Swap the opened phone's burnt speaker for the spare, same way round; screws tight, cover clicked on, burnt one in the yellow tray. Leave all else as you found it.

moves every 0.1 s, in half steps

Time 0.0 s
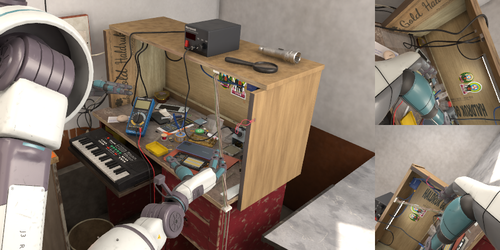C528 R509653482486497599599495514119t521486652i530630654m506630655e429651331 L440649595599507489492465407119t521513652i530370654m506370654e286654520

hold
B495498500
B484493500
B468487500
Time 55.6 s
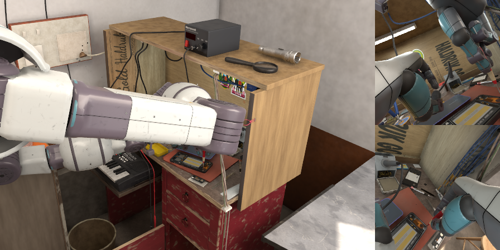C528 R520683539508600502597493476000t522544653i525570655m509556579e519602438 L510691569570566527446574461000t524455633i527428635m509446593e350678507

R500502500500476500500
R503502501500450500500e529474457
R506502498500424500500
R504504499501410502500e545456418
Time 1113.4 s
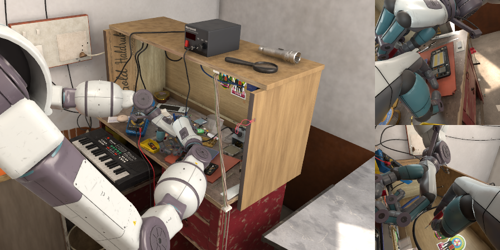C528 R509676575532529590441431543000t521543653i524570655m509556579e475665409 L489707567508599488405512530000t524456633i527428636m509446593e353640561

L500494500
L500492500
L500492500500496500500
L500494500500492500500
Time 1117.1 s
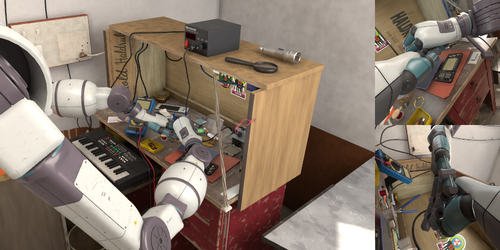C528 R509676575532529590441432543000t521543653i524570655m509556579e476665408 L479694561518598491403516485030t575373592i535328625m506317633e330641559

Lt493527515i491564534m499584518
Lt481544515i491596525m501617478
Lt467554503i496580508m503591445
Lt468543494i500543497m502539445
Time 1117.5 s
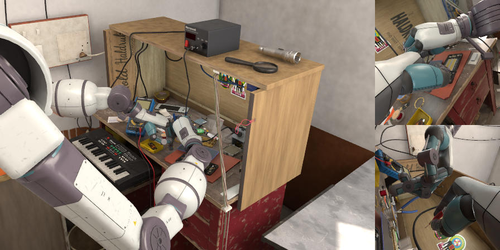C528 R509676575532529590441432543000t521543653i524570655m509556579e475666409 L479694561518598491403517485000t560407607i525408659m507427634e330641559

Lt477528494i501514497
Lt489512497i500504499
Lt495503497i500504499
L503504505499504498500t497502498i501506499
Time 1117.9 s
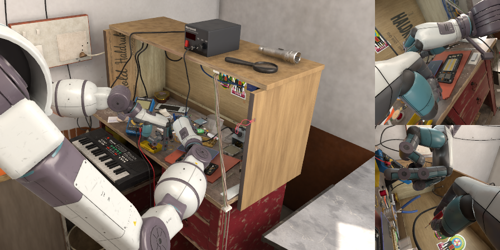C528 R509676575532529590441431543000t521543653i524570655m509556579e475666409 L479694561519598491403517485000t532443601i525436655m508445593e330641559

L508512512499510496500i501505499
L513518520502514492500i500502499
L514520522501514490500i500502499
L514518522501514490500
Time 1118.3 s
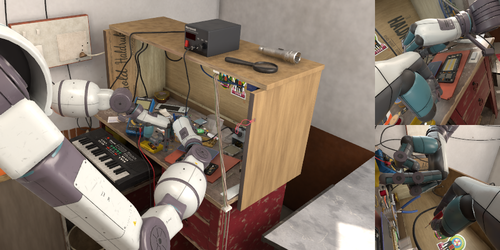C528 R509676575532529590441432543000t521543653i524570655m509556579e475666409 L481697564522597489403522494000t530445600i526440653m508445593e331639561

L514518522501514490500i500502500
L513516520500512493500
L509516513499508496500i500501500
L506510506501504497500i500501500
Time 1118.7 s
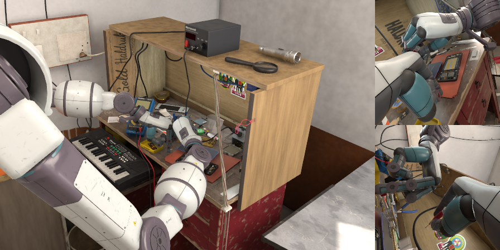C528 R509676575532529590441432543000t521543653i524570655m509556579e475666409 L484700568526596487404527502000t530445600i526441653m508445593e334638562

L501510502i500501500
L500508500i500501500
L498508501i500501500
L500508500
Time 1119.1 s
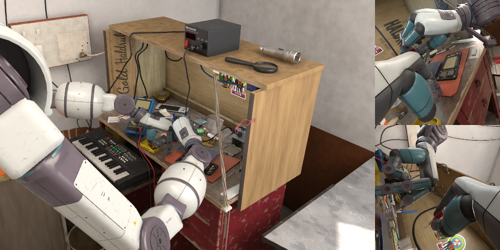C528 R509676575532529590441432543000t521543653i524570655m509556579e475666409 L484702568527596487404527502000t529445600i526440654m508445593e335639562

hold
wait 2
L500500500
L503502501
hold
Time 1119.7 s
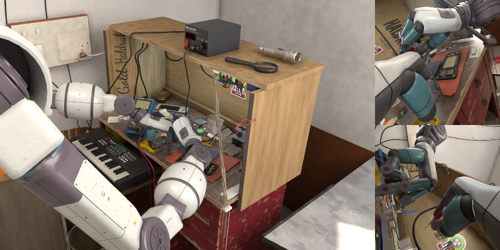C528 R509676575532529590441432543000t521543653i524570655m509556579e475666409 L485703568527596488404527502000t529445600i526440654m508445593e335639562

L503502501
L503500501
hold
L502500499
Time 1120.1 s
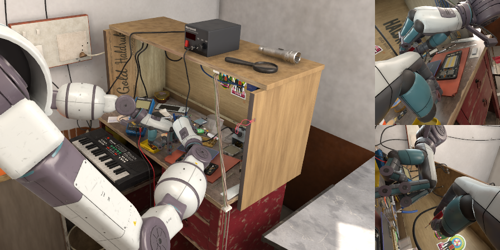C528 R509676575532529590441431543000t521543653i524570655m509556579e475666409 L485703568527596488404527502000t529445600i526440654m508445593e336639562

L502500499
hold
hold
L502500499
hold
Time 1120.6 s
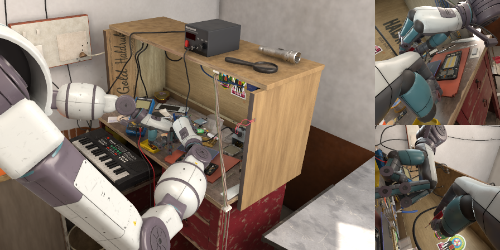C528 R509676575532529590441431543000t521543653i524570655m509556579e475666409 L485703568527596488404527502000t529445600i526440654m508445593e336639562

hold
hold
hold
hold
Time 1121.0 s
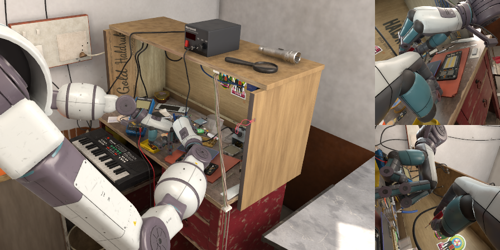C528 R509676575532529590441431543000t521543653i524570655m509556579e475666409 L486703568527596488404527502000t529445600i526440654m508445593e336639561

hold
hold
Rt503509498
hold
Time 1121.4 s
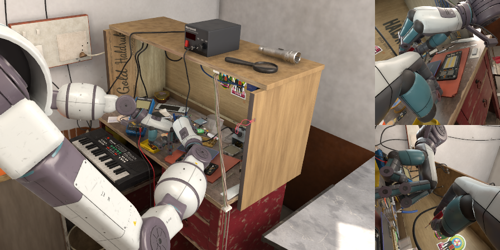C528 R509676575532529590441431543000t522543653i524570655m509556579e475666409 L486703568527596488404527502000t529445600i526440654m508445593e336639561

hold
hold
hold
hold
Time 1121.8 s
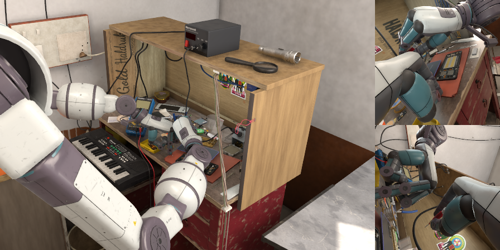C528 R509676575532529590441431543000t522543653i524570655m509556579e475666409 L486703568527596488404527502000t529445600i526440654m508445593e336639561

hold
hold
hold
L500498500
L497494499
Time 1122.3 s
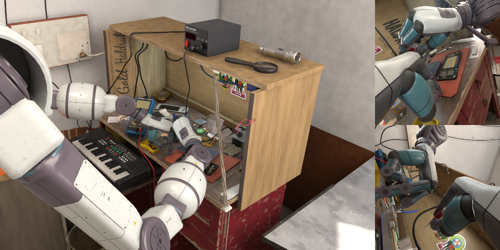C528 R509676575532529590441431543000t522543653i524570655m509556579e475666409 L486703568527596488404527502000t529445600i526440654m508445593e336639561

L499490498
L503490498
L513492498
Rt501510497 L521494499
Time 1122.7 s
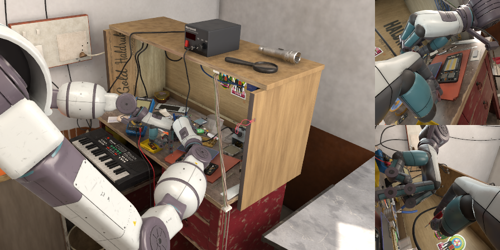C528 R509676575532529590441432543000t522543653i524570655m509556579e475666409 L487701568527596488404527502000t529445600i526440654m508445593e337639562

L526498500e525498503
L526502500
L517502501
hold
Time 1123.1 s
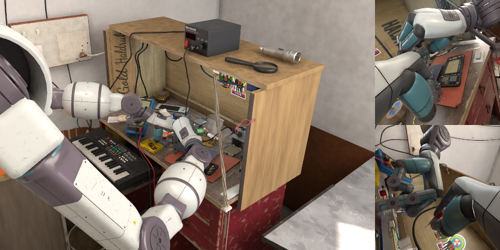C528 R509676575532529590441431543000t522543653i524570655m509556579e475665409 L491702567526596487404527502000t529445600i526440654m508445593e341639562

hold
hold
hold
hold
L499502498499486498500
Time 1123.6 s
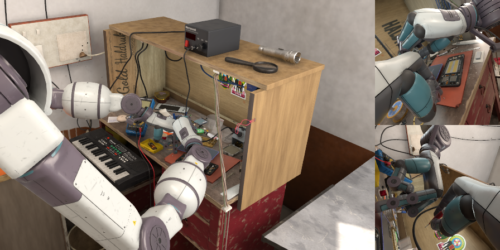C528 R509676575532529590441431543000t522543653i524570655m509556579e475665409 L491701567527596488404527502000t529445600i526440654m508445593e341639562

L496502498499472498500
L495504496501466497500
L498500497502464496500
L498502497502462496500
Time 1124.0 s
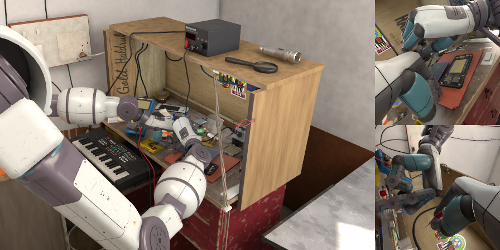C528 R509676575532529590441432543000t522543653i524570655m509556579e475665409 L491702567530595492405528485000t529445600i526440654m508445593e337646555

L496504498502462496500
L496504498502468496500
L497504499502474499500
L497506499502484499500
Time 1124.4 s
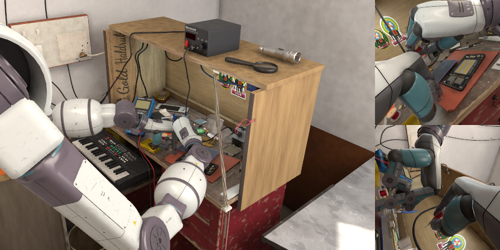C528 R509676575532529590441431543000t522543653i524570655m509556579e475665409 L490702567533594500412530463000t529445600i526440654m508445593e336658542

L499506498
L500506500
hold
hold
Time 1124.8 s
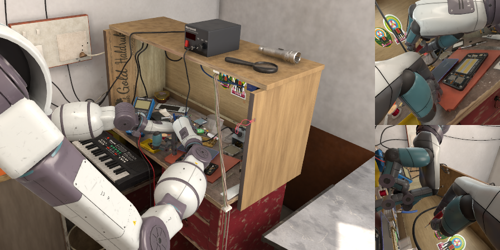C528 R509676575532529590441432543000t522543653i524570655m509556579e475665409 L490703567533594502414531459000t529445600i526440654m508445593e336660539

hold
L499500498
Rt500509497
hold
L497500499
